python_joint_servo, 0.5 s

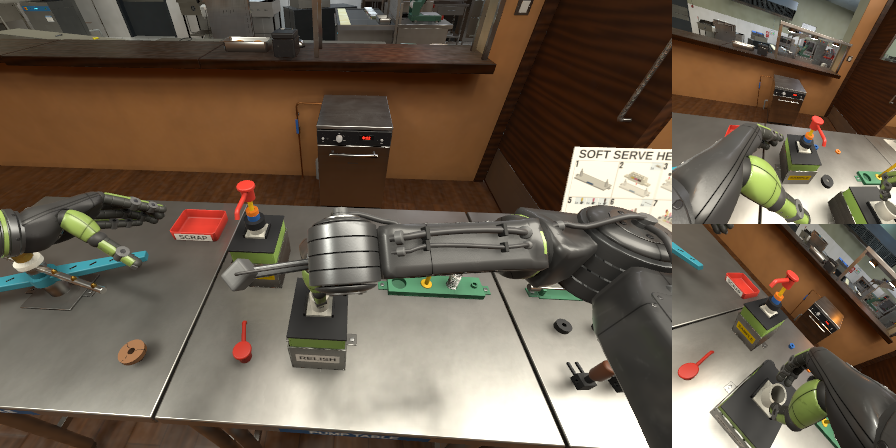R joints 86 7 -84 118 53 -94 84, 364 98 1036, -1 0 -100, 92 39 -1, 30, tips 15 24 125, 24 69 125, 7 70 125, -10 40 66, -21 39 59. L joints 89 116 -87 125 118 -37 33, 363 374 1115, 25 -73 -64, -94 -33 0, 96, tips 15 12 123, 21 -106 124, 4 -106 125, -13 -107 122, -28 -104 102. Torso joints 459. Base. Head 11 43. Camera 103 18 1434, 72 13 -68, 18 -98 0
right.servo_j([1.506, 0.127, -1.463, 2.055, 0.925, -1.632, 1.471])
right.gripper.move(0.030)
right.move_thumb(0.015, 0.024, 0.125)
right.move_index(0.024, 0.069, 0.125)
right.move_middle(0.007, 0.070, 0.125)
right.move_ring(-0.010, 0.040, 0.066)
right.move_little(-0.021, 0.039, 0.059)
left.servo_j([1.557, 2.025, -1.514, 2.177, 2.053, -0.640, 0.572])
left.gripper.move(0.096)
left.move_thumb(0.015, 0.012, 0.123)
left.move_index(0.021, -0.106, 0.124)
left.move_middle(0.004, -0.106, 0.125)
left.move_ring(-0.013, -0.107, 0.122)
left.move_little(-0.028, -0.104, 0.102)
torso.move(0.459)
base.move(0.000, 0.000, 0.000)
head.move(0.184, 0.746)

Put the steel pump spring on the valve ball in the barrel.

right.servo_j([1.547, 0.119, -1.404, 2.046, 0.988, -1.666, 1.452])
